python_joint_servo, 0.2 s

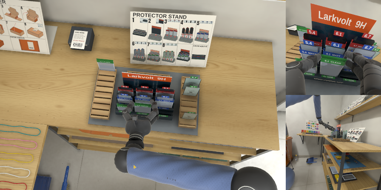R joints 125 14 -125 111 -69 -42 -85, 919 -39 1024, 90 -12 -42, -6 -99 15, 73, tips 0 -48 177, 15 45 178, -15 49 178. Torso joints 534. Base. Camera 518 -47 2200, 36 0 -93, 1 -100 0
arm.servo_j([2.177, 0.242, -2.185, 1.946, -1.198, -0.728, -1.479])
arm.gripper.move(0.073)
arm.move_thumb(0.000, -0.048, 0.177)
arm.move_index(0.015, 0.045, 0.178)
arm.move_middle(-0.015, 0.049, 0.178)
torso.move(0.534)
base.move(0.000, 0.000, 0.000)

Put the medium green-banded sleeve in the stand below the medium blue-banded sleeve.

arm.servo_j([2.163, 0.236, -2.192, 1.947, -1.200, -0.743, -1.467])
arm.gripper.move(0.058)
arm.move_thumb(0.000, -0.046, 0.177)
arm.move_middle(-0.015, 0.045, 0.178)
